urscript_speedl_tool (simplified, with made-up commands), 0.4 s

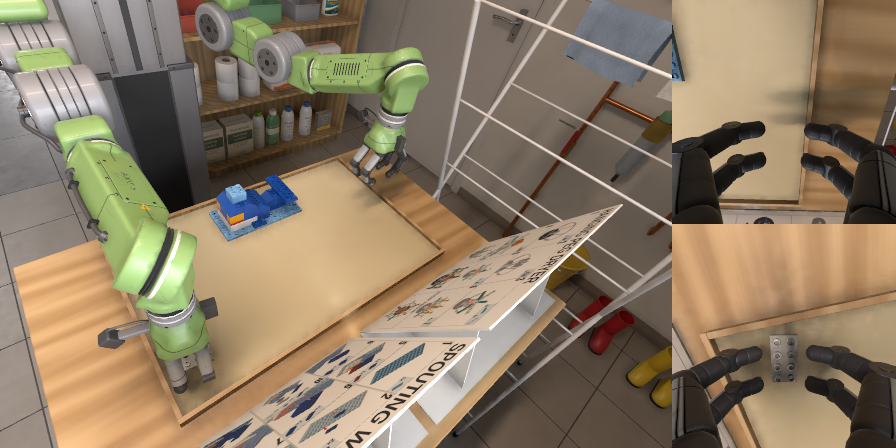R -151 583 239, 0 100 0, -46 0 89, 42, tips 18 -29 131, 18 30 131, -18 30 131, -18 -30 131. L 171 517 672, 0 100 0, 78 0 62, 37, tips 18 27 130, 18 -26 131, -18 -26 130, -18 26 130. Base. Camera 1448, 11 71 69, 99 -15 0

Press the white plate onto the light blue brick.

right: speedl(in_tool([-0.002, 0.001, 0.041, 0.00, 0.00, 0.00]), a=5)
right: rq_move(173)
right: set_thumb([0.000, 0.001, -0.002])
right: set_index([0.000, 0.000, -0.001])
right: set_middle([0.000, 0.000, -0.001])
right: set_ring([0.000, 0.000, 0.000])
left: speedl(in_tool([0.000, 0.000, 0.000, 0.00, 0.00, 0.00]), a=5)
left: rq_move(180)
left: set_thumb([0.000, 0.000, 0.000])
left: set_index([0.000, 0.000, 0.000])
left: set_middle([0.000, 0.000, 0.000])
left: set_ring([0.000, 0.000, 0.000])
set_base([0.000, 0.000, 0.000])
